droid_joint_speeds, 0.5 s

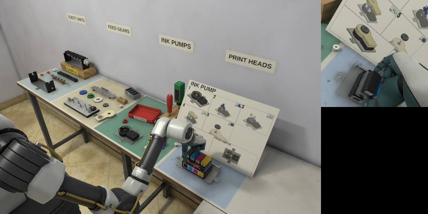R joints 29 22 98 18 -87 7, 559 -359 77, 0 0 -100, 100 -9 0, 42, tips 15 7 124, 15 86 126, 6 44 74, -10 40 66, -22 39 59. Torso joints 343. Base. Camera -116 -680 803, 68 48 -55, 56 -83 -2

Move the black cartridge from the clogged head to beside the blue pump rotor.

[0.00, 0.00, 0.00, 0.00, 0.00, 0.00, 0.88, 0.001, 0.042, -0.001, 0.000, -0.032, -0.002, 0.000, 0.000, 0.000, 0.000, 0.000, 0.000, 0.000, 0.000, 0.000, 0.000, 0.000, 0.000, 0.000]
